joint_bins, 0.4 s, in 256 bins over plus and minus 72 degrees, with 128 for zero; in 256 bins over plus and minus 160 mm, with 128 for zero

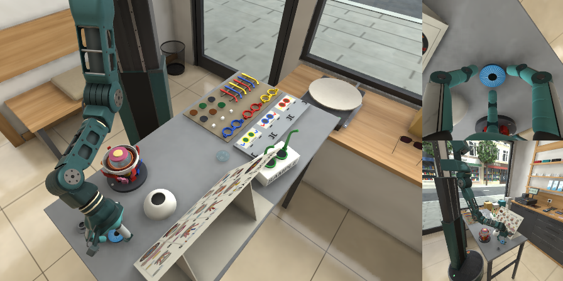R joints 9 16 73 38 -75 107, 500 -2 21, 0 0 -100, -52 -85 0, 60, tips 0 -39 152, 33 19 152, -33 19 152. Torso joints 826. Base. Camera 794 261 759, -66 4 -75, 5 100 1

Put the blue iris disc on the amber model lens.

128 128 128 128 128 128 88 128 132 128 124 127 128 132 127 128 128 128 128 128
